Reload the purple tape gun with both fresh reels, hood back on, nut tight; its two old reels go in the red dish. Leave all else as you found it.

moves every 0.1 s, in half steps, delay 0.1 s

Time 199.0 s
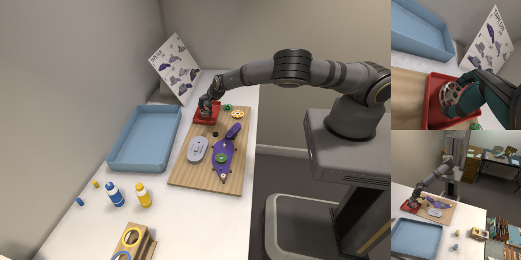C540 R498646458500600500443500582048t513509604i517570605m503569605e553562381

R500508500504500497500
R502516501506500492500
R502530501
R502538501
R502540501
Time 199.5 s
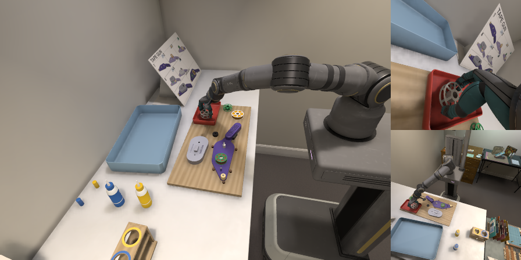C540 R498650458504600503443500582048t513509604i517570605m503569605e552566380

R502530501
R500518500
hold
hold
hold
Rt500501500m500500501
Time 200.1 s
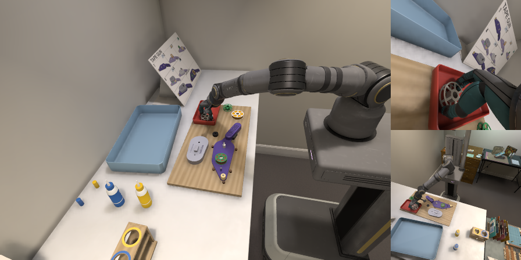C540 R498654458504600503443499582049t513509604i518571605m503570605e551568380

Rt500501500i501500500m500501500
Rt500499500i500501500
Rt500498500i500502500m500502500
Rt500497500i500503500m500503500
R500498500t500496500i500504500m500503500
R500480500t500489500i500510500m500508500
R502460501500496500500t500487500i500512500m500509500
R511446501500484500500t500492500i500507500
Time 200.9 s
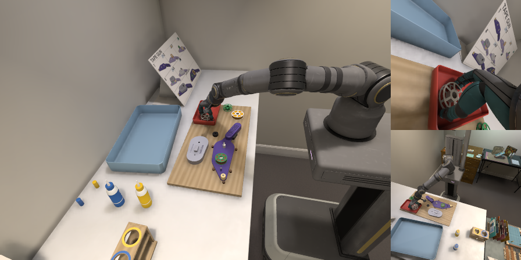C540 R498651458504600503442499582068t512499605i517581605m503578605e551566380

R523448503497472501500t500498500i500501500m500504500
R550462502496462500500
R575474501496458500500e550398567
R599486502496454500500e545422549
R613494502497450501500e532452531
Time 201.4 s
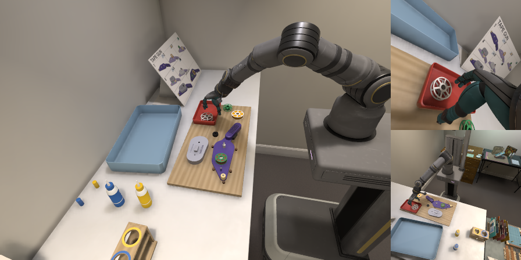C540 R509644458503600502423501564073t512496605i517582605m503582605e559547390

R619498503496450503500e523470527
R618500505498450504500e516482530
R601506503496454503500
R577514502496456503500
R547514501497468501500
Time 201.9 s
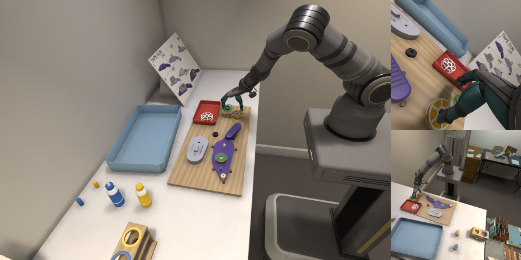C540 R532644459500600501406500534073t512496605i517582605m503582605e563543397

hold
hold
hold
hold
R502508505t500502500i500499500
R504518506t501505501i500497501m500498500
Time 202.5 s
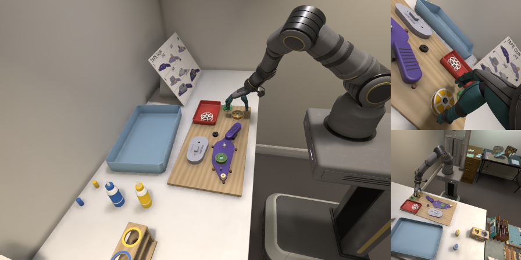C540 R535646459500600500404500526073t512496605i517582605m503582605e562544399

R504530506t500502500i500498500
R501538503t500502500m500499500
R499542502t500505500i500497500m500499500
R499540502t500499500i500501500
R500528500t500503500i500498500m500497500
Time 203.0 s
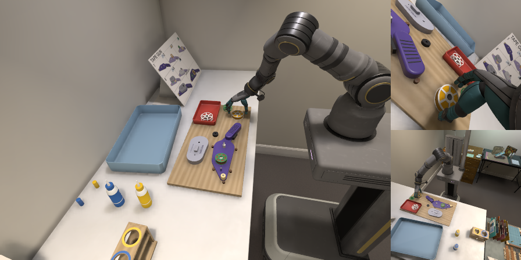C540 R535653460500600500404500526064t513502605i517578606m503580605e560550402

Rt500498500i500501500m500499500
hold
Rm500501500
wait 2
Rt500504499i500496499m500495500
Rt500509499i500491499
Rt500503500i500496500
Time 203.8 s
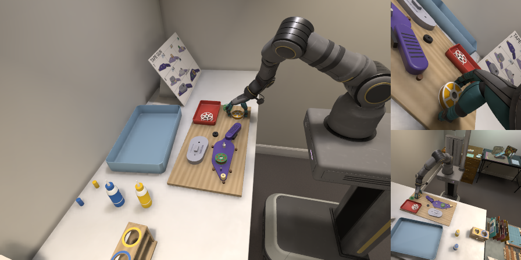C540 R535655460500600500404499527062t513502605i517576605m503578605e559551403

Rt500504500i500496500m500495500
Rt500501500i500499500m500495500
Rt500501500m501500500
Rt500505500i500497500m500501500
Rt500509500i500494500m500499500
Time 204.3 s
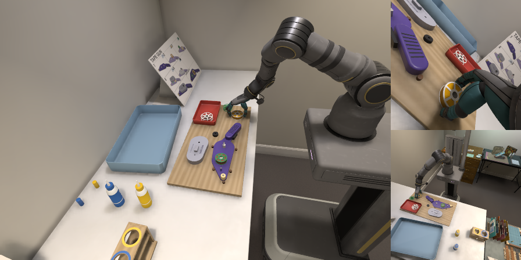C540 R535655460500600500404500527054t513506604i517573605m503573605e559551403

Rt501511500i500493500m500498500
Ri500493500
Rt501511499i500491500m500496500
hold
Rt501511499m500496500
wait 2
R500476500
R500454500e515470483
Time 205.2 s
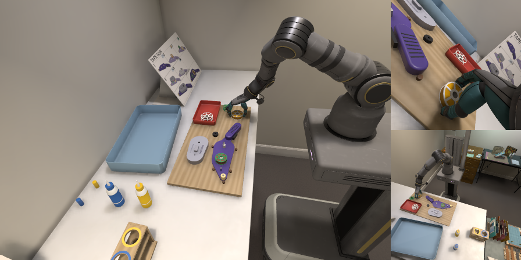C540 R535655460500600500404500527051t513508604i518572605m503572605e559550402

R497436496e521456475
R494436486e524454469
R482448460e527452458
R469462431e527456444
R459478406e527462435
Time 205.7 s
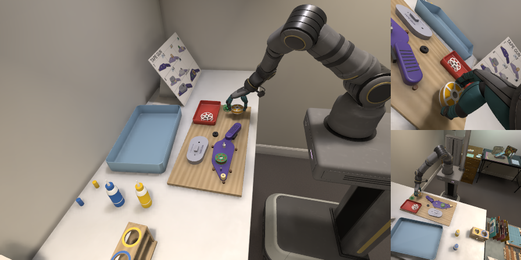C540 R533643455500600500404500527051t513508604i518572605m503572605e565541395

R453490392e526468433
R451498387e525474435
R450500384e526478437
R450500384e526482442
R450500384e526486443
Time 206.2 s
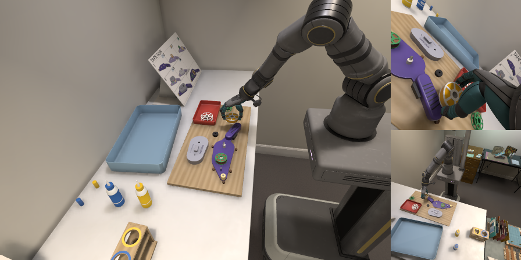C540 R523641432500600500404500527051t513508604i518572605m503572605e570535381

R453502388498498499500e522492446
R456506394
R464514415
R475520441500500500500
R486516469
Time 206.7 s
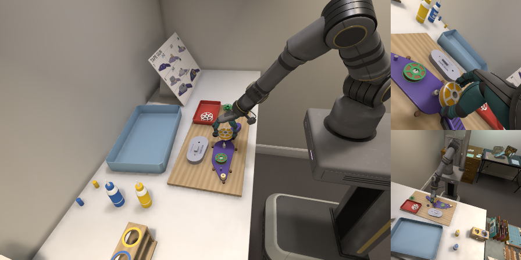C540 R514643410500600500403500526051t513508604i518572605m503572605e573535370

R493508488
hold
hold
hold
R502508501501500498500
R504516502
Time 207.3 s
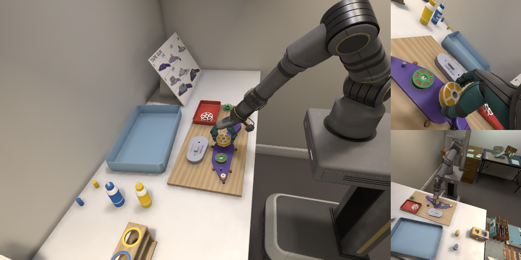C540 R513645407500600500403500526051t513508604i518572605m503572605e572536369

R504524502
R501526503501500498500
R501528503
R499528502
R500524500
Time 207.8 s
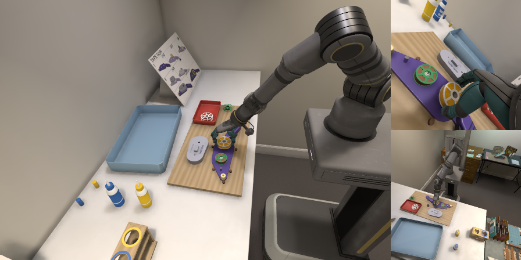C540 R513650407502600501403501526051t513508604i518572605m503572605e568541367

R500518500
R502512501
hold
hold
Rt502510500i499492500
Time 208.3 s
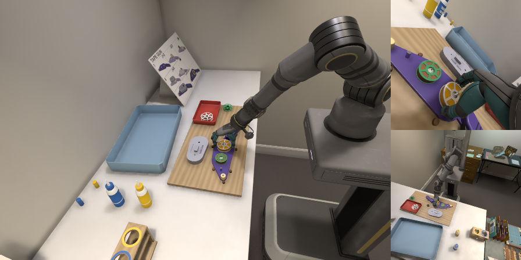C540 R513653407501600501403501526051t513508604i518572605m503572605e567543366

hold
hold
Rt500505500i500496500m500499500
Rt499500500i501500500m501500500
Rt500499500i500501500m500501500
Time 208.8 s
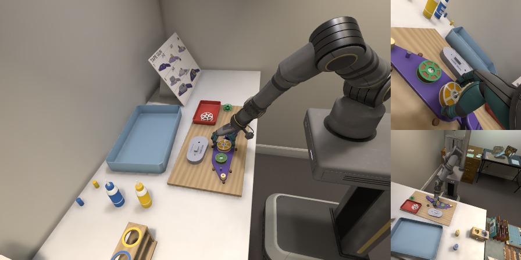C540 R513653407501600501403501526052t513507605i518572605m503572605e567543366

Rt500499500i500502500m500502500
Rt500498500i500502500m500503500
R499498502t500497500i500503500m500503500
R499480502t500494500i500507500m500507500e513484502
R500458500i500508500m500507500e526466511
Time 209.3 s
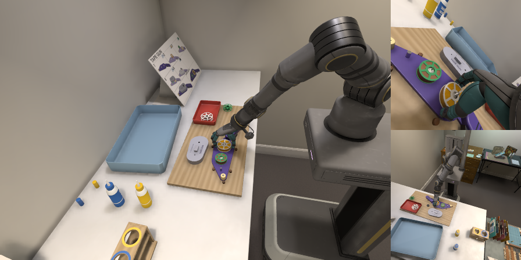C540 R513653407501600501403501526058t513504605i518575605m503575605e567543366

R498446490i500503500m500503500e539454512
R493450474499500502500e539456510
R482466446m500499500e537470493
R475480423e528484478
R475496419
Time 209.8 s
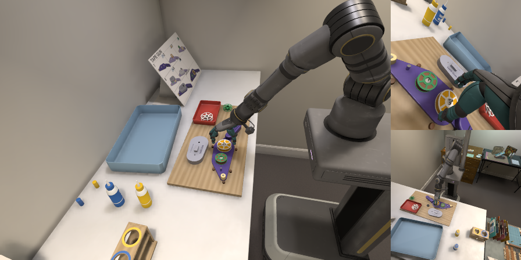C540 R511644401501600501403501526067t513500605i518579605m503580605e575535366

R479504429499500502500
R488506456
R494504479
hold
hold
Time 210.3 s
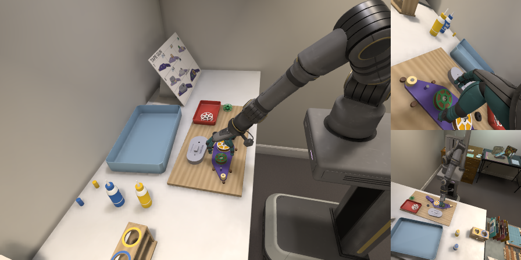C540 R508644390500600500404500526067t513500605i518579605m503580605e576536361

hold
R498508504t500504500i500496500m500495500
R498516504
R498528504t500504500i500496500m500495500
R499536502t500499500i499500500m500499500
R499538502t500504500i500497500m500498500
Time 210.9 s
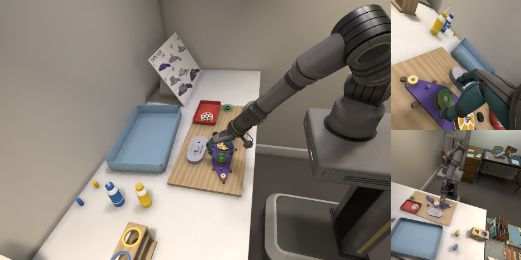C540 R508647390500600500404500526059t513503605i518575605m503575605e574540359

R501534503t500501500i500498500
R501524503t500502500i500499500
Rt500506500i500496500m500497500
Rt500501500i500499500m500499500
Rt500504500i500497500m500498500
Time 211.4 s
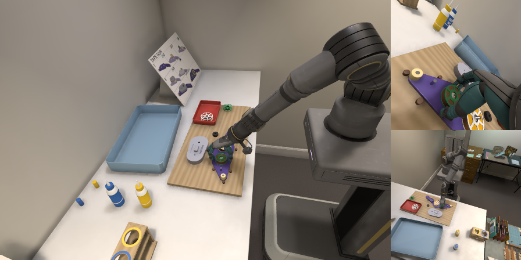C540 R508653390500600500403500526052t513507605i518572605m503572605e571544356

Rt500498500i500501500m500501500
hold
Rt500503500i500496500m500495500
Rm500495500
Rm500495500
Rt500504500i500495500m500495500
Ri500495500
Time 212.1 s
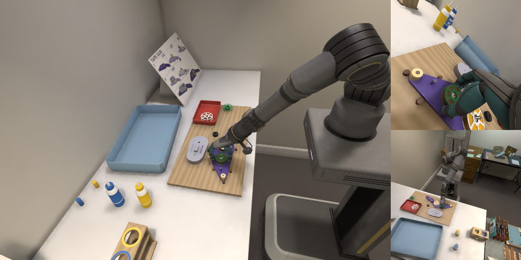C540 R508653390500600500403500526044t513510605i518568605m503566605e571544356

Rt500504500m500498500
Rt500503500i500499500
Rt500507499i500497500m500498500
Rt500511498i500494499m500497499
hold
Rt501511499i500492499m500494499
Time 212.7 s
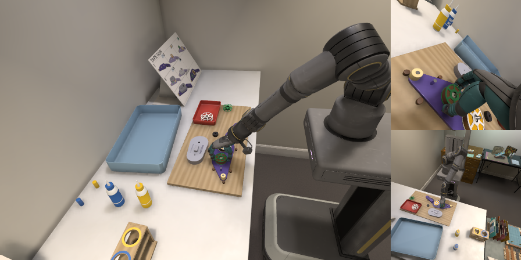C540 R508653390500600500403500526040t513513604i518566605m503565605e571544356

Rt501509499i500493499
Rt500507499i500495499m500495499
Rm500496499
hold
Rt500509499
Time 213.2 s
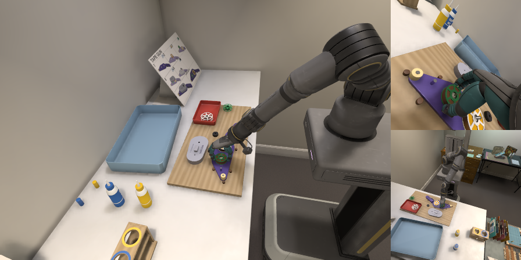C540 R508653390500600500403500526040t513512604i518565605m503564605e571544356

R499496502
R499480502
R499462502
R500446509500506500500
R498442521498512499500
R496450554498518499500
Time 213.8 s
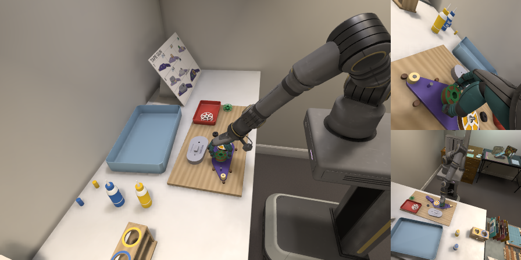C540 R508647391500600500404500528040t513512604i518565605m503564605e575537361

R493464586500522500500
R493480615500524500500
R493492628500526500500e473502565
R492498634500528500500
R492500634500530500500
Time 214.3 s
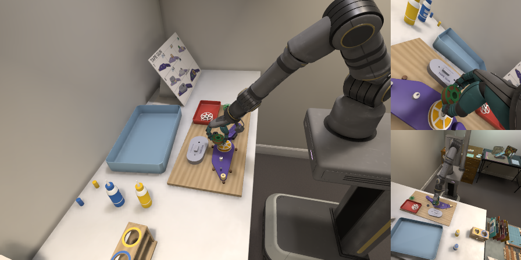C540 R506641411500600500410500544040t513512604i518565605m503564605e572534375

R492500634500530500500
R491498636500530500500
R491498636500530500500
R491498636502530501500
R491498636502530501500t501511499i499495500m501496499
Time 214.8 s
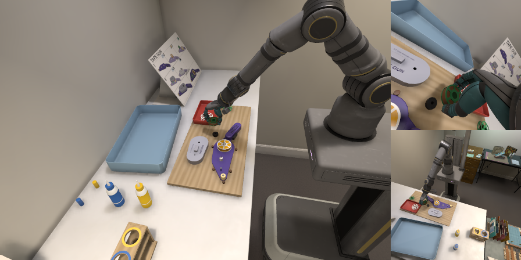C540 R504641439501600499422501562040t513512604i518565605m503564605e569537397

R492498634500528500500t501512499i499494500
R491502632500528500500m500495499
R493508623499526502500m500495499
R495520596501526503500
R498530564502522501500t500510499i500494499
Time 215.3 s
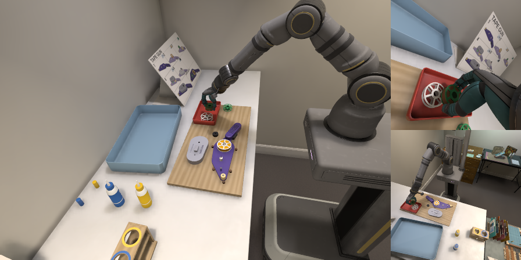C540 R502642467501600500436501577039t513512605i517565606m503564605e570545417

R498524532502516501500t500509499i500495499
Rm500496499
Rt500506500i500497500m500497500
hold
Rt500507499
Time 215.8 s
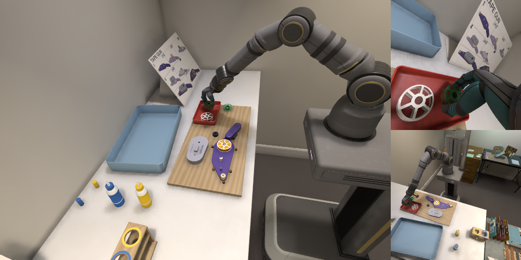C540 R502646473500600500444500583040t513512605i518565605m503565605e567548417

Rt500508499
R502504501
R502512501t500507499
R502524501
R502536501
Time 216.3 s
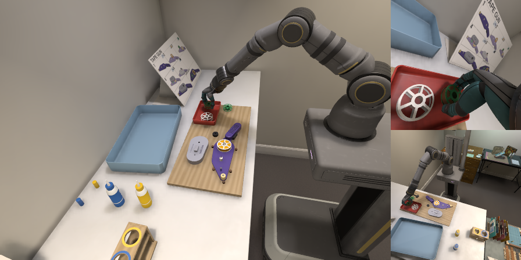C540 R502647473500600500444500583040t513512605i518565606m503565606e566549417

R500540500
R500534500
R500522500
R500512500
hold
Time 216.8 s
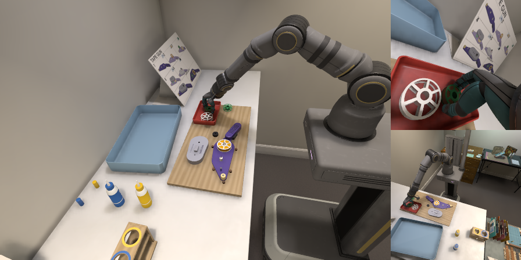C540 R502654473500600500443500582040t513512605i518565606m503565606e563553416

hold
Rt500505499
R502502501500498500500t500502500i500499500m500499500
Rt500499500i500501500m500501500
Rt500499500i500502500m500502500
Rt500499500i500503500m500503500
